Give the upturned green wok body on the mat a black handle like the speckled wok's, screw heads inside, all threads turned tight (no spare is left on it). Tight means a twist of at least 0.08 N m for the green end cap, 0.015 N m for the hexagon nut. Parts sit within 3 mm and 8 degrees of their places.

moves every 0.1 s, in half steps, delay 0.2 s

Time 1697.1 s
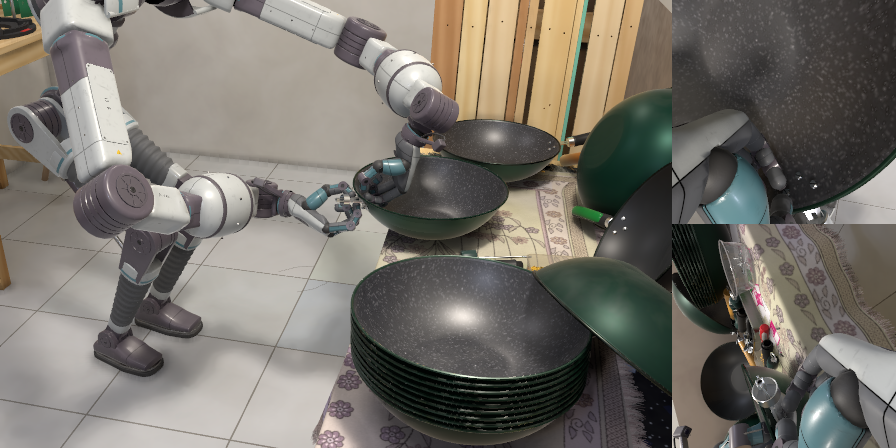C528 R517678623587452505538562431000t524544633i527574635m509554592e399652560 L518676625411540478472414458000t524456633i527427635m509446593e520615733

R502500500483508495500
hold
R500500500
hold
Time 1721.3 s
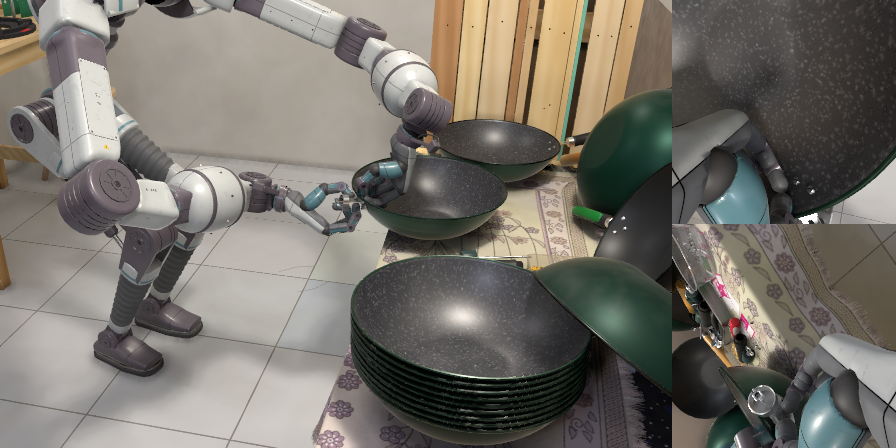C528 R516678623589456505542578453000t524543633i527573636m508554593e395647553 L518678623414546479467417456000t524455634i528432635m509445581e520615732

R502500500472514491500
R502502502472514491500
R502502502474514491500
R504500499476514493500e521510522
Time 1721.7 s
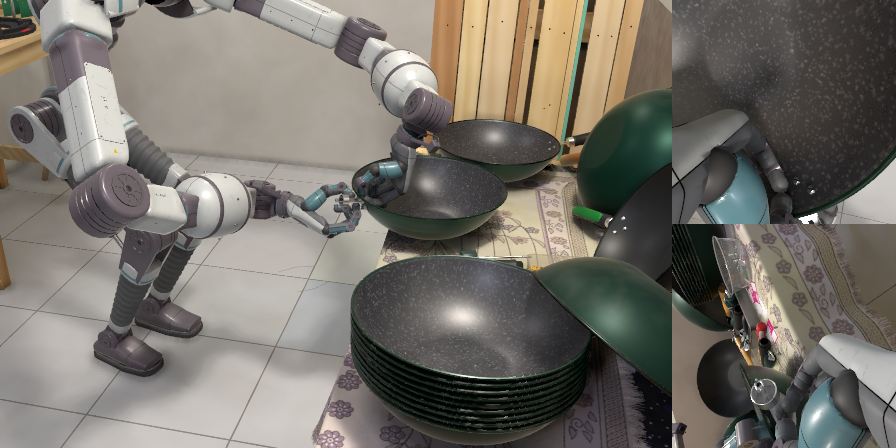C528 R516678623588452506540563434000t524543633i527573636m508554593e398651558 L518678623414546479467417456000t524455634i528432635m509445581e520615732

R502498500485510495500
hold
R500502502500500500500i500501500
hold
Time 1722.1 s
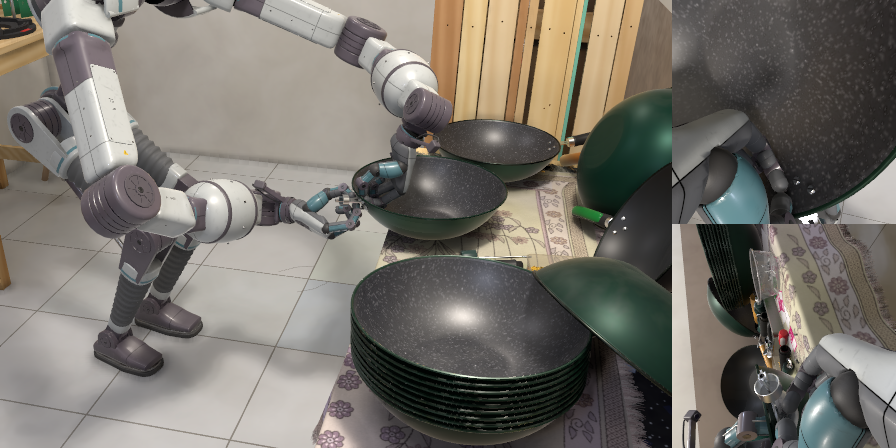C528 R517678623586449507536551422000t524543633i527573636m508554593e401652561 L518678623414546479467417456000t524455634i528432635m509445581e520615732

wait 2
Rt500504500i500497500
R502500498t500505500i501495500
Rt500505500
Rt500501500i501495500
Rt500501499i500499499
